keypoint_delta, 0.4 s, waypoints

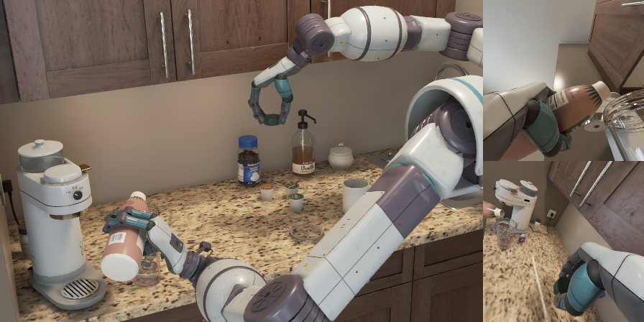R 59 510 1653, 0 100 1, -92 0 39, 34, tips 23 29 153, 31 82 154, 6 83 154. L -316 657 1287, -99 0 14, 4 95 29, 40, tips 21 -30 151, 30 -94 152, 6 -86 152. Camera 867, -2 36 93, 100 4 0

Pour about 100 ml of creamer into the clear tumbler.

R500498500487501506514501494t506543484i498472489m501486495 L501496501500488494501517505t505461488i499526496m500508498
